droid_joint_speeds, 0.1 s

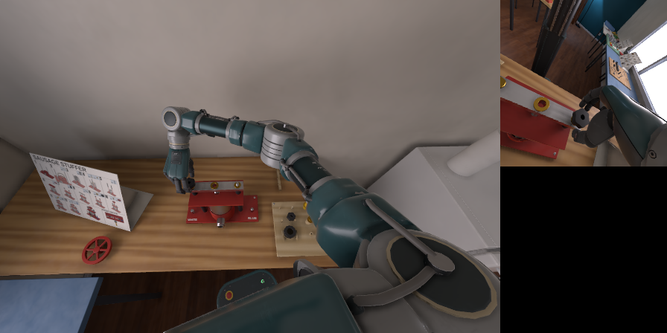R joints 66 9 -76 62 102 -96 -103, 486 75 280, -2 3 -100, -91 42 3, 46, tips 15 16 124, 24 77 126, 7 77 125, -10 40 66, -21 39 60. Torso joints 899. Base. Camera 123 -26 838, 53 -19 -83, -33 -94 0

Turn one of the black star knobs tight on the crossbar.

[0.25, -0.39, -0.46, -0.53, 0.08, -0.48, -1.17, 0.62, 0.000, 0.000, 0.000, 0.000, 0.000, 0.000, 0.000, 0.000, 0.000, 0.000, 0.000, 0.000, 0.000, 0.000, 0.000, 0.010, 0.000, 0.000, 0.00]
